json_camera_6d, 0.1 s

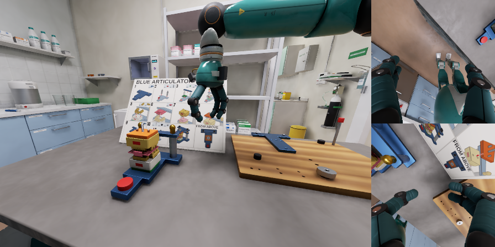R 65 -16 358, 0 97 26, 74 -17 65, 56, tips 0 -37 135, 12 36 136, -12 36 137. L -326 -44 71, 0 97 25, 91 -10 40, 126, tips 0 75 145, 12 -74 147, -12 -74 147. Base. Head -24 14. Camera 207, 0 -97 -25
{"right": {"position": [0.065, -0.016, 0.358], "rotation": [-0.675, -0.191, 0.713, 0.738, -0.172, 0.652], "gripper": 0.056, "thumb": [0.000, -0.037, 0.135], "index": [0.012, 0.036, 0.136], "middle": [-0.012, 0.036, 0.137]}, "left": {"position": [-0.326, -0.044, 0.071], "rotation": [-0.410, -0.225, 0.884, 0.912, -0.104, 0.396], "gripper": 0.126, "thumb": [0.000, 0.075, 0.145], "index": [0.012, -0.074, 0.147], "middle": [-0.012, -0.074, 0.147]}, "base": [0.000, 0.000, 0.000], "head": [-0.419, 0.250]}

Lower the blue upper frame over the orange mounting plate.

{"right": {"position": [0.112, -0.017, 0.376], "rotation": [-0.544, -0.209, 0.813, 0.839, -0.134, 0.527], "gripper": 0.057, "thumb": [0.000, -0.038, 0.136], "index": [0.012, 0.037, 0.136], "middle": [-0.012, 0.037, 0.137]}, "left": {"position": [-0.326, -0.044, 0.071], "rotation": [-0.410, -0.225, 0.884, 0.912, -0.103, 0.396], "gripper": 0.126, "thumb": [0.000, 0.075, 0.145], "index": [0.012, -0.074, 0.147], "middle": [-0.012, -0.074, 0.147]}, "base": [0.000, 0.000, 0.000], "head": [-0.420, 0.250]}
